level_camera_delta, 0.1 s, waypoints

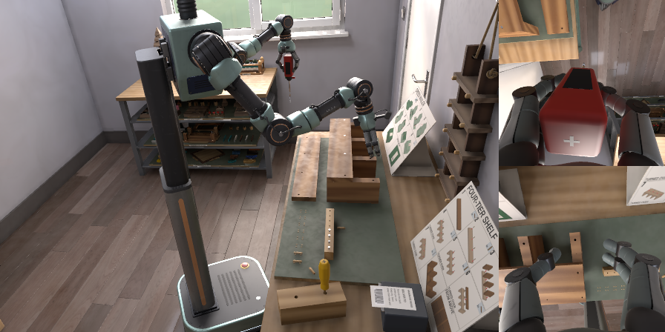R 388 711 1263, 25 97 -6, -22 -1 -97, 63, tips 0 -41 146, 12 40 147, -12 40 147. L 143 619 2007, 4 100 -6, -95 5 31, 35, tips 0 24 144, 12 -28 147, -12 -28 146. Base. Camera 1784, -5 51 86, 100 10 0

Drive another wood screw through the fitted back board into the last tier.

R501501497500499500501t500500500i500500500m500500500 L501499497501500500486t500467484i500531488m500529489 B503506510
